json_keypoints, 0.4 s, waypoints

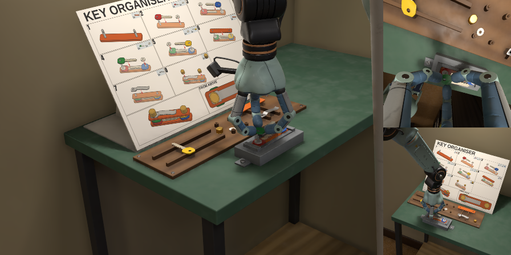R 412 -226 49, 1 -1 -100, -19 -98 0, 20, tips 0 -19 132, 15 8 132, -15 8 133. Base. Camera -171 484 495, 67 -61 -43, -70 -71 -6
{"arm": {"points": [410.8, -225.7, 169.3, 415.7, -207.0, 49.2, 408.0, -245.8, 49.4], "thumb": [0.0, -18.7, 132.3], "index": [15.1, 8.2, 132.5], "middle": [-15.3, 8.3, 132.5]}, "base": [0.0, 0.0, 0.000]}

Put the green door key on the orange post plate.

{"arm": {"points": [411.5, -226.1, 160.6, 415.3, -215.0, 40.6, 409.6, -238.8, 40.7], "thumb": [0.0, -16.9, 131.1], "index": [11.2, 6.6, 130.4], "middle": [-11.5, 6.7, 130.1]}, "base": [-0.3, 0.1, 0.000]}
